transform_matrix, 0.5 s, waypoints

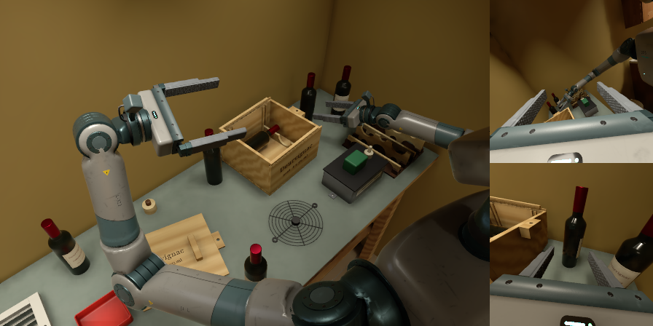R 820 -322 105, 85 40 -34, 43 -90 -1, 86. L 512 208 528, 3 -99 -14, -96 1 -27, 128. Base. Camera -34 425 989, 61 -29 -73, -45 -90 -2
right matrix: 0.312 0.426 0.849 0.820 0.141 -0.905 0.402 -0.322 0.940 -0.006 -0.342 0.105; gripper: 0.086
left matrix: -0.273 -0.962 0.027 0.512 -0.143 0.013 -0.990 0.208 0.951 -0.274 -0.141 0.528; gripper: 0.128
base: 0.000 0.000 0.000

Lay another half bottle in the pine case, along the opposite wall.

right matrix: 0.312 0.426 0.849 0.887 0.141 -0.905 0.402 -0.293 0.939 -0.005 -0.343 0.079
left matrix: -0.273 -0.962 0.027 0.512 -0.143 0.012 -0.990 0.208 0.951 -0.274 -0.141 0.528
